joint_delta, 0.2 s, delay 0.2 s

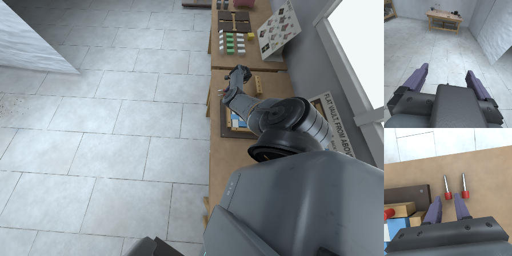R joints 27 31 88 43 48 -79 20, 237 -726 32, 29 16 -94, 47 -88 0, 32. L joints 29 8 20 128 -12 -88 8, 566 425 578, 88 31 -35, 32 -95 -2, 94. Torso joints 528. Base. Head -62 69. Camera 186 -49 875, 17 -32 -93, -88 -47 0

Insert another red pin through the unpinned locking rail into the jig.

R504504524477474535513468 L499500499500500500501500 B500500500
